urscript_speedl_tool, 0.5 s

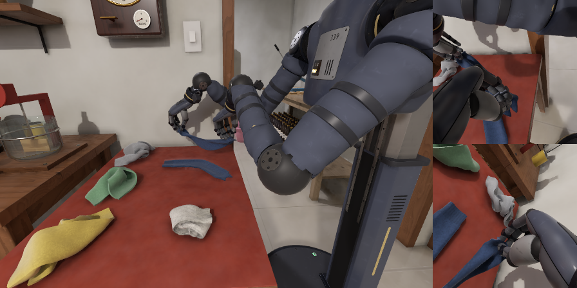R -163 232 825, -1 97 25, -100 0 -5, 0, tips 16 44 122, 21 58 124, 4 56 124, -12 53 121, -27 56 109. L 53 233 725, 19 97 15, 63 0 -77, 0, tips 15 -46 122, 21 -55 124, 4 -56 124, -12 -52 121, -27 -54 109. Base. Camera 1161, -1 35 94, 100 3 0

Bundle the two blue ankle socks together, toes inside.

speedl(in_tool([0.015, 0.002, 0.036, 0.01, 0.00, 0.03]), a=5) # right
rq_move(255) # right
set_thumb([0.000, 0.000, 0.000]) # right
set_index([0.000, 0.000, 0.000]) # right
set_middle([0.000, 0.000, 0.000]) # right
set_ring([0.000, 0.000, 0.000]) # right
set_little([0.000, 0.000, 0.000]) # right
speedl(in_tool([-0.013, 0.003, 0.037, 0.00, 0.00, 0.00]), a=5) # left
rq_move(254) # left
set_thumb([0.000, 0.000, 0.000]) # left
set_index([0.000, 0.000, 0.000]) # left
set_middle([0.000, 0.000, 0.000]) # left
set_ring([0.000, 0.000, 0.000]) # left
set_little([0.000, 0.000, 0.000]) # left
set_base([0.000, 0.000, 0.000])
